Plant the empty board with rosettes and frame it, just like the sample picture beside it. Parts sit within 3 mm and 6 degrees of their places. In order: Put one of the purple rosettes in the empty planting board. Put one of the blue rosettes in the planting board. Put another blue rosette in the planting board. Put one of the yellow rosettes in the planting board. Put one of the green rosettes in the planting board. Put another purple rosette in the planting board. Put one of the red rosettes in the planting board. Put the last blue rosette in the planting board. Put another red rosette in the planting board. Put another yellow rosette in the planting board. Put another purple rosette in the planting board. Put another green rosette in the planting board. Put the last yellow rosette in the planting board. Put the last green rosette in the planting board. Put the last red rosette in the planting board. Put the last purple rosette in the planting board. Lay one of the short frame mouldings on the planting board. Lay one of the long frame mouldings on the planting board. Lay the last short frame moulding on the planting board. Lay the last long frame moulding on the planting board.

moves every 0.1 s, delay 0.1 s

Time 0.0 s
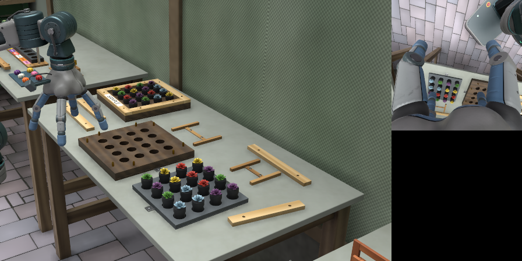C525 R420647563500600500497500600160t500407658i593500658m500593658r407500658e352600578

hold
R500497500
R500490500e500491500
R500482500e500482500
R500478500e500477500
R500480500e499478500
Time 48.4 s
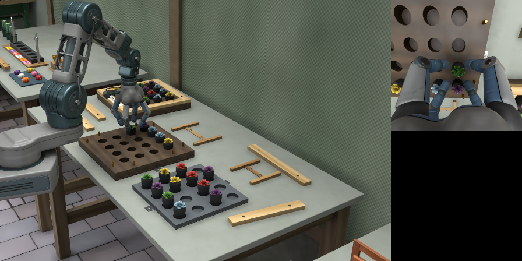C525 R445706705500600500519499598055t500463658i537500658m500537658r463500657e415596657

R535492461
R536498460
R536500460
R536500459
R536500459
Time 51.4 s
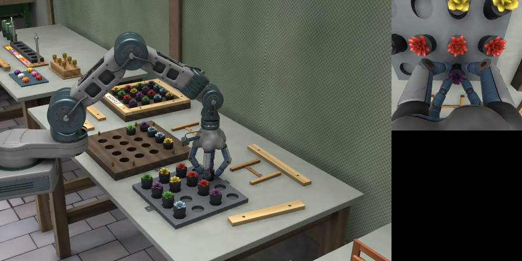C525 R517716627500600500519500598038t500472658i527500658m500528658r470500657e457611617

Rt500501500i499500500m500499500r504500501
Rt500503499i495500498m500496498r503500499
Rt500506497i490500496m500491496r507500497
R500499500m500490496r507500496
R500494501t500505498i492500497m500493497r506500497
R499480501
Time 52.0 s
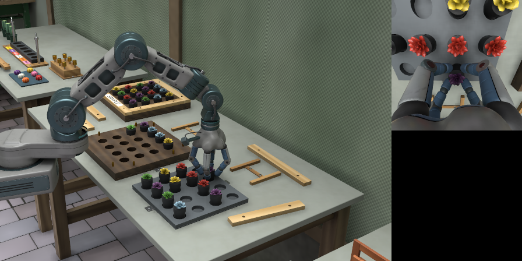C525 R517716627500600500519500598033t500474657i525500658m500527658r472500657e457611617

R496468504
R488462513
R478464524
R469476534t500505498i491500496m500491497r507500497
R463489539t500506498i490500496m500490496r508500497
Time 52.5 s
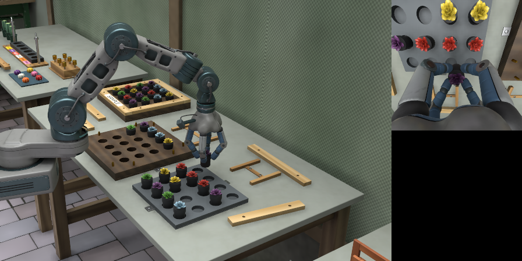C525 R512701632501600500519500598033t500474657i525500658m500527657r472500657e448603619

R461497541
R461499541
R461500542
R461500542
R461500541
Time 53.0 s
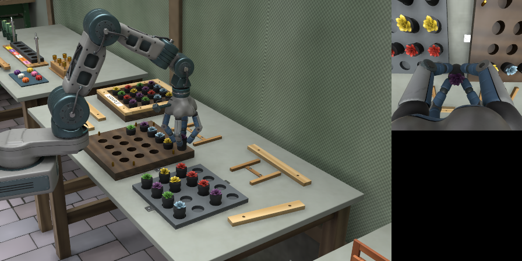C525 R492698653501600500519500598033t500474658i525500658m500526657r472500657e434596628

R461500541
R461500541
R461500541
R462500541
R462501541
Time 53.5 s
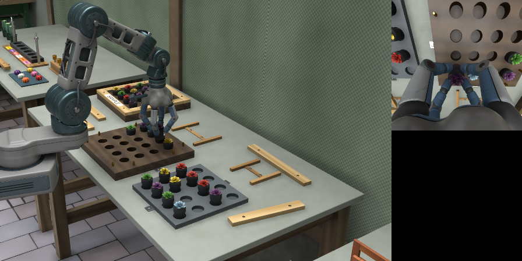C525 R471698675501600500519500598033t500474658i525500658m500526657r472500657e423593637

R463508540
R467516535
R478522523
R489523511
R497515503
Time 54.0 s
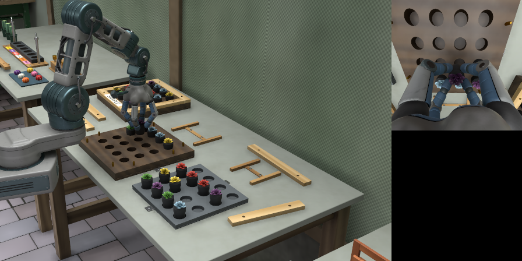C525 R453704693500600500519500598033t500474658i525500658m500526657r472500657e417594649

hold
hold
hold
hold
R499504500
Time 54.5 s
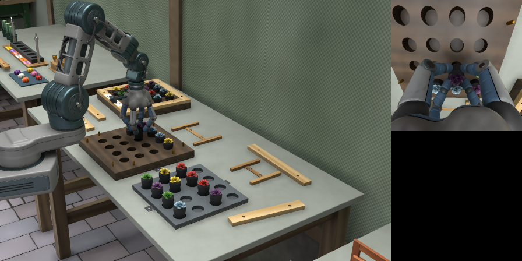C525 R452708694500600500519500598033t500474658i525500658m500526657r472500657e419595651

R498508500
R499513500
R500515501
R500514500
R500510500
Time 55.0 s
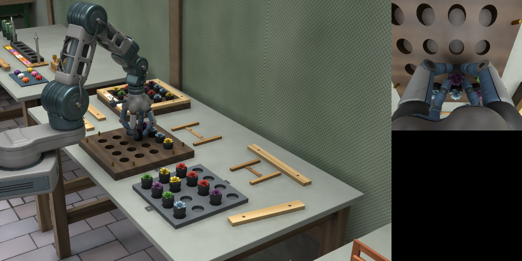C525 R452713694500600500519500598033t500474658i525500658m500526657r472500657e421596654

R500505500t500505498i491500496m500492497r507500498
Rt500504498i493500497m500494498r505500498
Rt500505498i492500497m500493498r506500498
Ri491500496m500492497r507500497
Rt500506498i490500496m500491497r508500497
R500500500
hold
hold
hold
R500500500
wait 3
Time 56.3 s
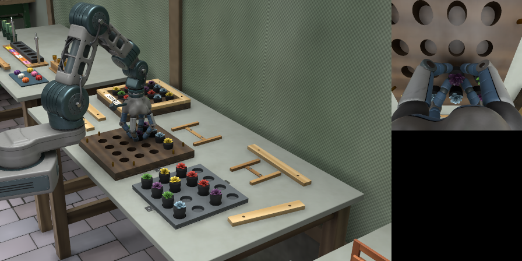C525 R452715694500600500519500598034t500473657i525500658m500527657r472500657e421597655

Rt500504498i493500497m500493497r506500498
R500501500t500501499i498500499m500498499r502500499
Rt500499500i501500500m500501500r499500500
R500501501t500497500i503500500m500504500r496500500
Rt500495500i507500500m500506500r494500500
Rt500489500i513500500m500510500r488500500
Ri510500500m500508500r493500500
Rt500495500m500505500r497500500
hold
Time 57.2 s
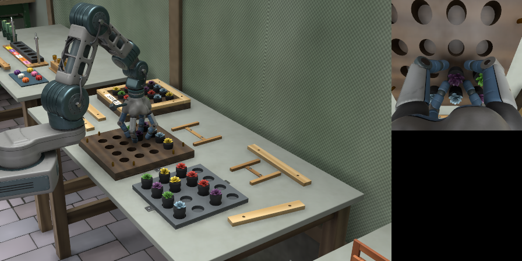C525 R452716694500600500519500598055t500463657i537500658m500536658r462500657e422597655

hold
R500496499
R501481498
R504466494i499500500
R512466481
R522476467
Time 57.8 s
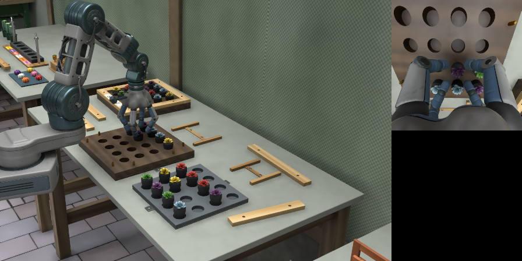C525 R453706692500600500518500598055t500463657i537500658m500537658r463500657e419595651

R529488457
R531496454
R531499453
R531500453
R530500453
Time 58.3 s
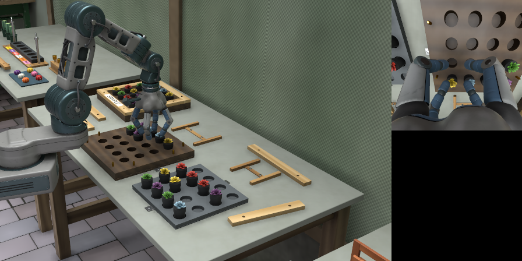C525 R468701670500600500519500598055t500463657i537500658m500537658r463500657e422593636

R530500454
R531500454
R531500453
R531501453
R529502456
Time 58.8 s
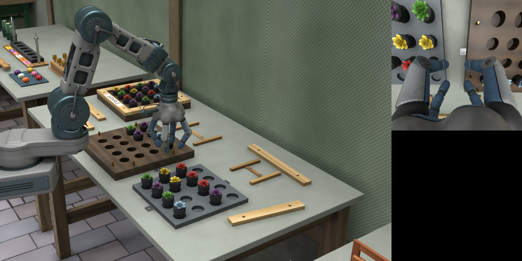C525 R485701645500600500519500598055t500463657i537500658m500537658r463500657e430594624

R523507464
R516510475
R508507487
R503502496
hold
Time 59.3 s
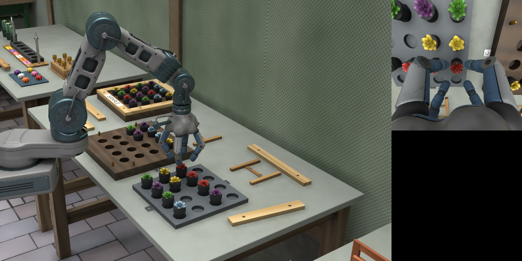C525 R494705631500600500518500598055t500463657i537500658m500537658r463500657e438597617

hold
R500515501t500504501i494500500m500495500r504500501
R500529500
R500529500t500505500i494500500m500495500r504500500
R500520500t500506500i494500500m500495500r505500500
R499510500t500506500i494500500m500495500r506500500
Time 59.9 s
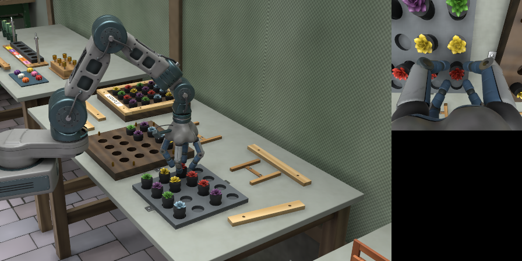C525 R495713631500600500519500598047t500467658i531500658m500533658r466500658e443600619

R500504500t500506500i494500500m500495500
Rt500506500i494500500m500495500r505500500
Rt500506500i494500500m500495500r506500500
Rt500502499i497500499m500498499r502500499
Rt500505497i493500496m500493497r507500497
R500499500t500507496i489500494m500490495r511500495
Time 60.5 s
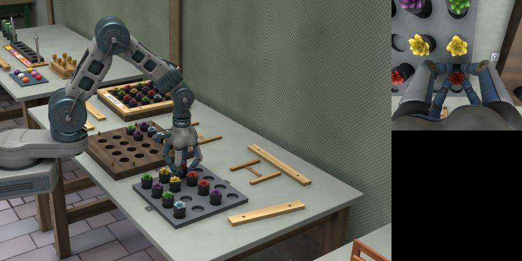C525 R494716631500600500519500598034t500474659i525500659m500527658r472500659e444601619

R500495500r510500496
R500484500i490500496
R499472502
R493464511
R486463521
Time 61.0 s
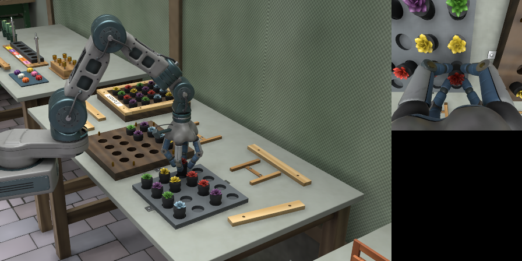C525 R494710631500600500519500598033t500475657i525500657m500527657r473500658e440598618

R479473532
R475485539
R472495543
R472499543
R471500543
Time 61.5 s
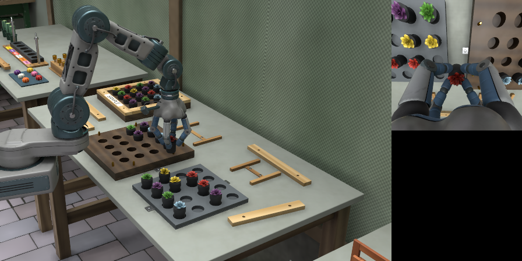C525 R483698648500600500519500598033t500475657i525500657m500527657r473500658e428593624

R472500543
R472500544
R472502543
R473509540
R476517535
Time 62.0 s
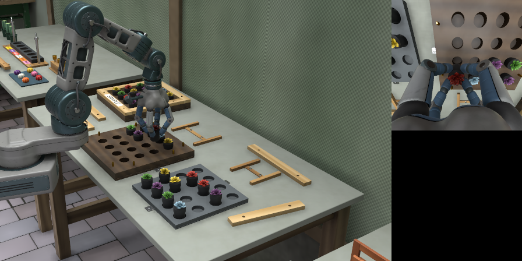C525 R468698671500600500519500598033t500475657i525500657m500527657r473500658e421592634

R485522523
R493522511
R498514503
hold
hold
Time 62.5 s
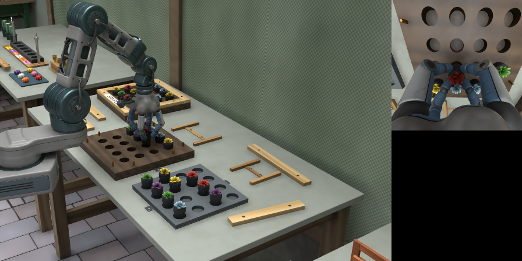C525 R460708681500600500519500598033t500475657i525500657m500527657r473500658e422594644

hold
hold
hold
R500508499
R500517499
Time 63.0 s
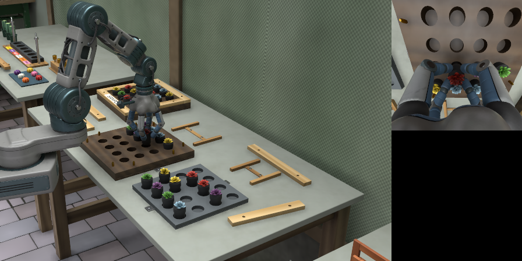C525 R460708681500600500519500598033t500475657i525500657m500527657r473500658e422594644

R500519500
R500515500
R499509500
R500503500
hold
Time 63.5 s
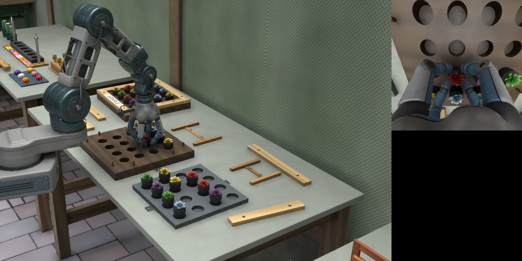C525 R460715681500600500519500598033t500475657i525500657m500526657r473500657e426597647

hold
Rt500503499i495500498m500496498r505500498
Rt500499500i499500500m500500501r499500500
Rt500498500i502500500m500502500r498500500
Rt500496500i504500500m500504500r496500500
Rt500489500i512500500m500511500r490500500
Ri512500500m500510500r492500500
Rt500493500i508500500m500506500
Rt500498500
R500490499
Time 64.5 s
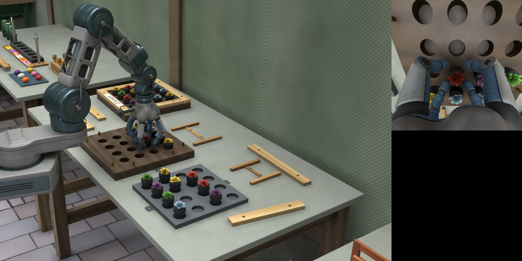C525 R460716681500600500519500598055t500463658i537500658m500537657r463500658e426597647

R501472498
R504464487
R509470469
R513482454
R515492447
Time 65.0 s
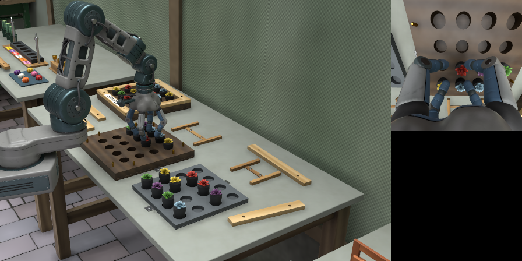C525 R461705678501600500519500598055t500463658i537500658m500537657r463500658e420593638

R516498445
R517500445
R516500445
R516499445
R516500445
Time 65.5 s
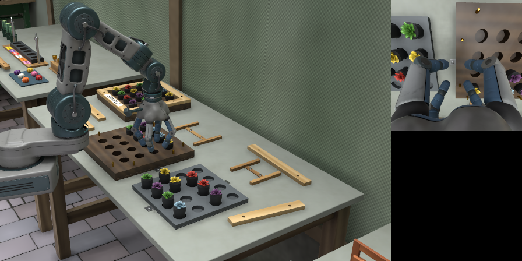C525 R471702647500600501519499598055t500463658i537500658m500537657r463500658e421591621

R516500446
R516500446
R516500445
R516500445
R516500445
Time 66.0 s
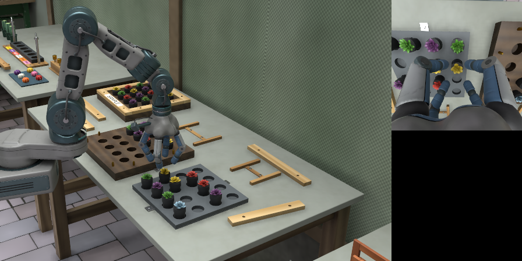C525 R480701618500600501518499598055t500463658i537500658m500537657r463500658e424592608

R516499446
R516500446
R516500445
R516501445
R515504451
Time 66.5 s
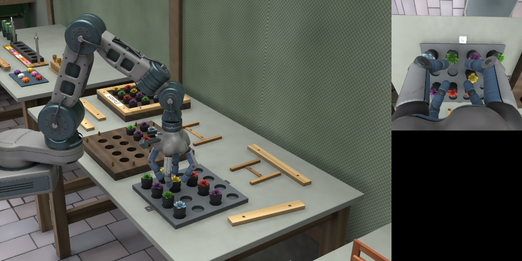C525 R489701589500600501519500598055t500463658i537500658m500537657r463500658e431594595

R511509462
R507509477
R503505490
hold
hold
